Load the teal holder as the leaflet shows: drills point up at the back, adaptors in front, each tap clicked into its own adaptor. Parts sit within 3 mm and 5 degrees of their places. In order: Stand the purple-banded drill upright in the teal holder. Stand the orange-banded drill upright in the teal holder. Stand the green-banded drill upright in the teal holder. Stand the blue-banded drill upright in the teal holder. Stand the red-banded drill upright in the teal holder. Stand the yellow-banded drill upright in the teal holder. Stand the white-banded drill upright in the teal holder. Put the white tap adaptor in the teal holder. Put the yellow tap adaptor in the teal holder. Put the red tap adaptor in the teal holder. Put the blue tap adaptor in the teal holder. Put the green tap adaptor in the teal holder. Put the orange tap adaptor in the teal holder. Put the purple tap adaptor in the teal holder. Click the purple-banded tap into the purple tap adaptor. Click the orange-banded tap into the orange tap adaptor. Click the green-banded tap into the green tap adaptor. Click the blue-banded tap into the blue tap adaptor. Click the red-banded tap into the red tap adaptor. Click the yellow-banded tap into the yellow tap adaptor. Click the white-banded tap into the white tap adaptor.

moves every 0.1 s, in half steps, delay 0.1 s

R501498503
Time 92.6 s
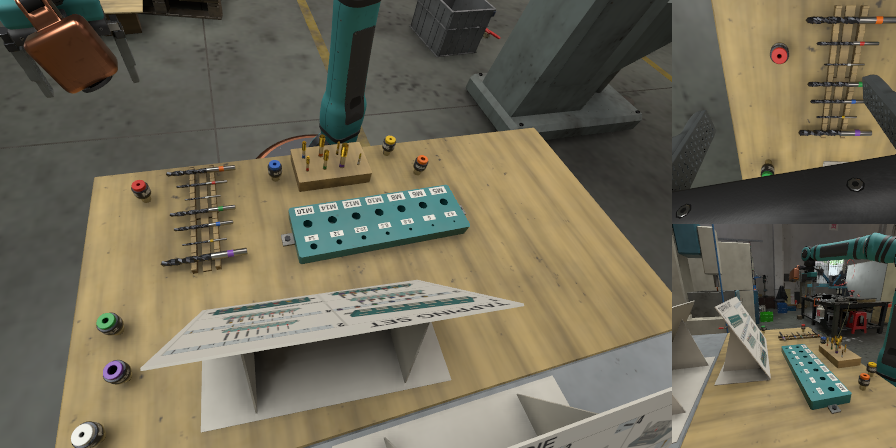C556 R413591368500600500589500546110

E496490
E488468
E478443
E474431
E478443
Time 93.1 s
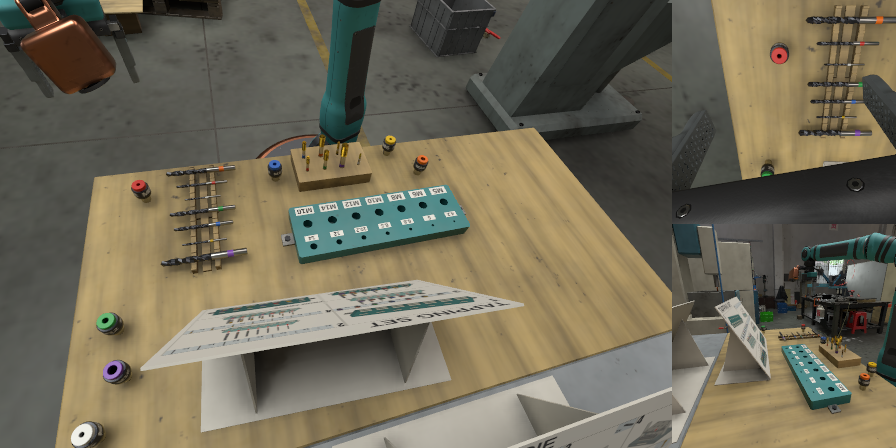C556 R413591368500600500589500546110

hold
hold
hold
hold
